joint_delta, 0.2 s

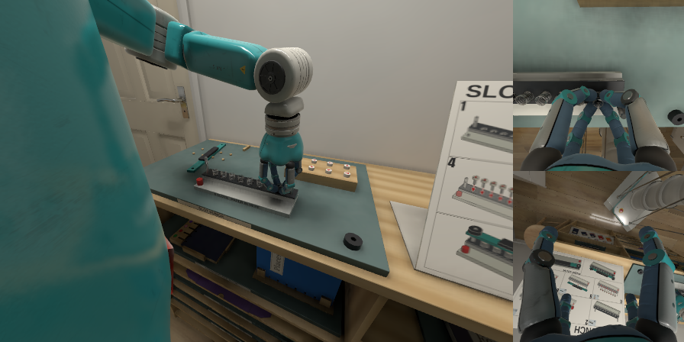R joints 127 60 -104 112 -54 76 155, 384 -167 317, 0 0 -100, 0 100 0, 126, tips 0 -73 123, 72 0 123, 0 72 123, -72 0 123. L joints 55 73 -70 130 -113 79 56, 353 304 61, 11 6 -99, 96 -27 9, 10, tips 0 12 122, 12 0 122, 0 -12 122, -11 0 122. Torso joints 485. Base. Head 55 28. Camera 129 75 267, 51 72 -47, 82 -57 0

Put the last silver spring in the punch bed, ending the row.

L518505490451587472438490t500496497i492500497m500507497r509500495 B500500500 E499500
